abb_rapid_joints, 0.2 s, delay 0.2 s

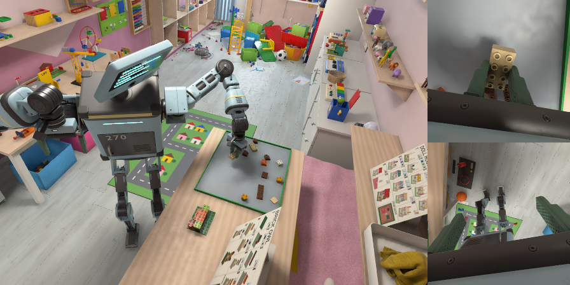R joints 141 35 -78 97 -59 114 -108, 399 -164 426, 0 0 -100, 0 -100 0, 110. L joints 73 133 -89 129 94 -54 -64, 125 566 76, -1 0 -100, -85 -52 1, 30. Torso joints 460. Base. Camera 1150 167 1081, -73 19 -65, 19 98 8
T_ROB_R: MoveAbsJ [140.7,34.5,-77.6,96.9,-58.6,114.3,-107.8], vmax, fine, tool0;
T_ROB_R: g_MoveTo 110.0;
T_ROB_L: MoveAbsJ [72.7,133.2,-88.7,129.3,93.8,-54.4,-63.6], vmax, fine, tool0;
T_ROB_L: g_MoveTo 30.5;
Set_torso [459.7];
Set_base [0.0,0.0,0.0];

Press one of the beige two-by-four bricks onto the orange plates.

T_ROB_R: MoveAbsJ [140.9,34.5,-77.5,96.9,-58.5,114.4,-107.8], vmax, fine, tool0;
T_ROB_L: MoveAbsJ [70.4,121.1,-75.0,133.4,91.5,-62.8,-38.3], vmax, fine, tool0;
T_ROB_L: g_MoveTo 0.0;
Set_torso [458.9];
Set_base [-0.1,-0.1,0.0];
